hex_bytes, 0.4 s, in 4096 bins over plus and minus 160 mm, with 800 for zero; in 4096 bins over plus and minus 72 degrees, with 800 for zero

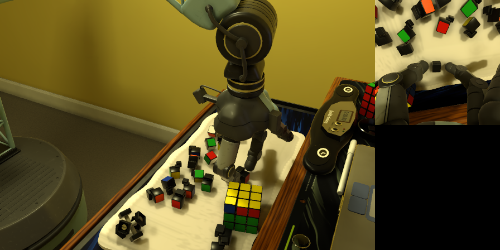R 103 453 560, 6 100 6, 63 -9 77, 34, tips 0 -31 176, 30 125 156, 0 26 178, -30 125 156. Camera 487, 0 53 85, 100 0 0

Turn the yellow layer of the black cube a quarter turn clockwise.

800800800800800800E8E80089E80480080080080078E814800800800
